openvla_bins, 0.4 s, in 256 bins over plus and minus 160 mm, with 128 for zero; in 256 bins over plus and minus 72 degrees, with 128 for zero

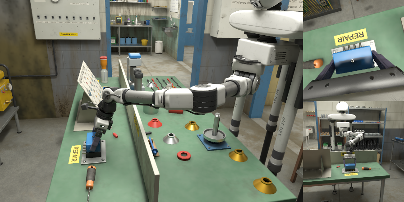R -249 170 1000, -41 87 28, -20 -39 90, 104. Base. Camera 608, 3 -92 -38

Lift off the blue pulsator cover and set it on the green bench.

128 125 127 128 128 128 226 128 128 128
